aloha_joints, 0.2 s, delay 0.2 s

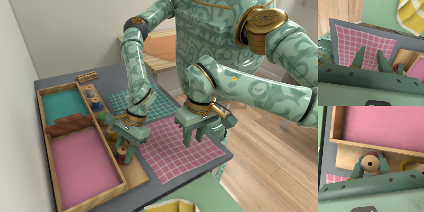R joints 90 -24 -114 51 -128 64 -132, 533 202 27, 42 18 -89, 40 -92 0, 34. L joints 66 76 -62 135 118 -112 4, 354 312 123, -2 0 -100, 100 1 -2, 33. Torso joints 275. Base. Camera 639 601 545, -40 -68 -61, -88 48 4
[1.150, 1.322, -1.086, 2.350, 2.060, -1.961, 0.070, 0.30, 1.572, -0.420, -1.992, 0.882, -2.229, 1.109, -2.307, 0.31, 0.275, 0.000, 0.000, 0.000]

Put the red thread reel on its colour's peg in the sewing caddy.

[1.150, 1.321, -1.086, 2.350, 2.060, -1.961, 0.070, 0.30, 1.570, -0.419, -1.993, 0.886, -2.235, 1.109, -2.305, 0.46, 0.275, 0.000, 0.000, 0.000]
